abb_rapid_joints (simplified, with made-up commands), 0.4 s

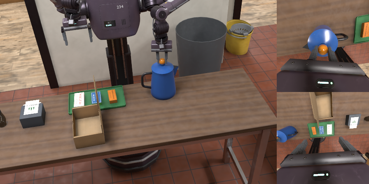R joints -15 147 47 110 -82 56 146, 397 -200 461, 0 0 -100, 0 -100 0, 110. L joints 134 58 -129 139 -74 14 150, 330 223 228, 0 0 -100, -27 -96 0, 32. Torso joints 829. Base. Camera 1896 -63 1310, -77 7 -63, 14 99 -7
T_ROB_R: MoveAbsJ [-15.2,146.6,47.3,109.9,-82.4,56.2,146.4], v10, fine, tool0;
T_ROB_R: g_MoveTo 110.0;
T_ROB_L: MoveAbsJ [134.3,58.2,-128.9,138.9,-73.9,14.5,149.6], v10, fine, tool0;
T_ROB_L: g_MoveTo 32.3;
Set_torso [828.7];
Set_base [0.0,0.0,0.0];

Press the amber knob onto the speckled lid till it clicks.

T_ROB_R: MoveAbsJ [-15.5,147.1,47.2,109.3,-82.4,56.3,146.2], v10, fine, tool0;
T_ROB_L: MoveAbsJ [131.4,57.7,-130.0,138.1,-72.3,11.3,149.1], v30, fine, tool0;
T_ROB_L: g_MoveTo 0.6;
Set_torso [827.9];
Set_base [-0.1,0.0,0.0];
